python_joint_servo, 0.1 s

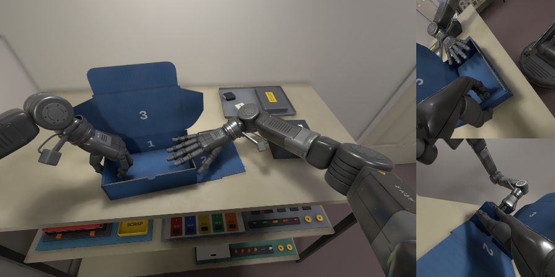R joints 65 32 -72 62 137 -73 -97, 496 -79 -4, -10 50 -86, -24 82 51, 49, tips 69 88 87, 35 148 91, 5 154 101, -23 146 96, -50 126 78. L joints 81 43 -80 91 96 -73 -44, 487 165 43, 0 24 -97, -1 97 24, 23, tips 15 -30 123, 24 -67 124, 6 -68 124, -10 -41 62, -22 -40 56. Torso joints 238. Base. Head -13 42. Camera 115 -18 526, 67 -16 -73, -22 -98 2
right.servo_j([1.129, 0.562, -1.250, 1.084, 2.388, -1.280, -1.700])
right.gripper.move(0.049)
right.move_thumb(0.069, 0.088, 0.087)
right.move_index(0.035, 0.148, 0.091)
right.move_middle(0.005, 0.154, 0.101)
right.move_ring(-0.023, 0.146, 0.096)
right.move_little(-0.050, 0.126, 0.078)
left.servo_j([1.422, 0.742, -1.399, 1.591, 1.671, -1.281, -0.764])
left.gripper.move(0.023)
left.move_thumb(0.015, -0.030, 0.123)
left.move_index(0.024, -0.067, 0.124)
left.move_middle(0.006, -0.068, 0.124)
left.move_ring(-0.010, -0.041, 0.062)
left.move_little(-0.022, -0.040, 0.056)
torso.move(0.238)
base.move(0.000, 0.000, 0.000)
head.move(-0.221, 0.727)

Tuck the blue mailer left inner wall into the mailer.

right.servo_j([1.118, 0.551, -1.276, 1.065, 2.354, -1.267, -1.701])
right.gripper.move(0.032)
right.move_thumb(0.069, 0.087, 0.088)
right.move_index(0.035, 0.134, 0.106)
right.move_middle(0.005, 0.157, 0.097)
right.move_ring(-0.023, 0.148, 0.094)
right.move_little(-0.050, 0.125, 0.078)
left.servo_j([1.422, 0.745, -1.397, 1.587, 1.673, -1.285, -0.771])
left.gripper.move(0.007)
left.move_thumb(0.015, -0.040, 0.121)
left.move_index(0.023, -0.059, 0.123)
left.move_middle(0.005, -0.062, 0.123)
left.move_ring(-0.010, -0.041, 0.061)
left.move_little(-0.021, -0.040, 0.056)
torso.move(0.237)
